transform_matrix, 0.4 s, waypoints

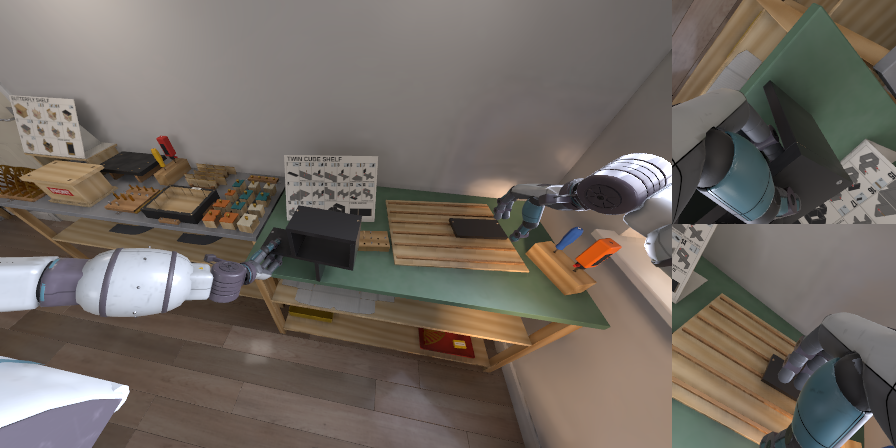R 650 -390 309, 2 -1 -100, 99 11 2, 63, tips 21 17 154, 30 99 155, 6 102 154. L 604 310 121, 96 -27 0, 0 0 100, 10, tips 20 -37 155, 29 -67 153, 6 -67 154. Base. Camera 129 14 755, 70 12 -71, 17 -99 0
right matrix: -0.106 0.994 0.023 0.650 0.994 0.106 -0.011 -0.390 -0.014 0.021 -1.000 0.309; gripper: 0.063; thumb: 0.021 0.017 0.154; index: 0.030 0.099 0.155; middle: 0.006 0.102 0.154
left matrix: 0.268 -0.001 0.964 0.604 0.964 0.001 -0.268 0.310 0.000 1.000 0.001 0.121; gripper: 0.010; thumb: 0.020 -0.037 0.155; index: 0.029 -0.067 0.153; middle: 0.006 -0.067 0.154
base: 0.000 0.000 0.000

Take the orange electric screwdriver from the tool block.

right matrix: -0.212 0.977 0.019 0.681 0.977 0.212 -0.007 -0.554 -0.011 0.017 -1.000 0.299; gripper: 0.065; thumb: 0.022 0.015 0.153; index: 0.030 0.101 0.155; middle: 0.006 0.101 0.154
left matrix: 0.267 0.000 0.964 0.604 0.964 0.000 -0.267 0.310 0.000 1.000 0.000 0.120; gripper: 0.000; thumb: 0.022 -0.056 0.150; index: 0.029 -0.058 0.150; middle: 0.007 -0.063 0.152
